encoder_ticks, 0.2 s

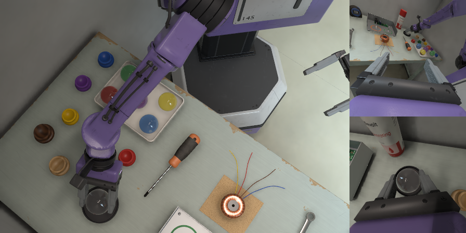R joints 143 -8 -43 110 106 -35 104, 550 -505 41, 63 -24 -74, -36 -93 0, 59. L joints 119 76 72 141 128 23 -23, 388 40 162, 26 -93 -27, -91 -33 26, 94. Torso joints 532. Camera 657 -332 971, -30 4 -95, 14 99 0
3670,1952,1560,3301,3251,1652,3234,59,3400,2912,2865,3650,3504,2305,1785,94,532

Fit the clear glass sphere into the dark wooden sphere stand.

3716,1921,1536,3302,3163,1620,3333,49,3447,2871,2837,3633,3454,2293,1883,94,532
